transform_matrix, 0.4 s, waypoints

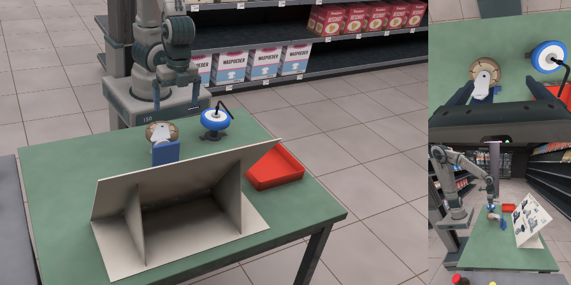R 415 -92 172, 0 1 -100, 11 99 1, 110. Base. Camera 1297 -613 773, -64 50 -58, 55 83 10
matrix: -0.994 0.111 -0.002 0.415 0.111 0.994 0.014 -0.092 0.003 0.014 -1.000 0.172; gripper: 0.110
base: 0.000 0.000 0.000

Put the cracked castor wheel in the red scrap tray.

matrix: -0.994 0.110 -0.002 0.417 0.110 0.994 0.006 -0.137 0.002 0.005 -1.000 0.132
